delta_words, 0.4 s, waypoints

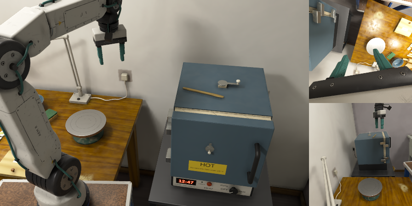R -169 547 974, -3 100 3, -94 -2 -34, 68. Camera 1057, -1 61 79, 100 2 0

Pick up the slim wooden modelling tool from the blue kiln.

R right 125 down 20 near 9 tipaway 1 ccw 14 close 16
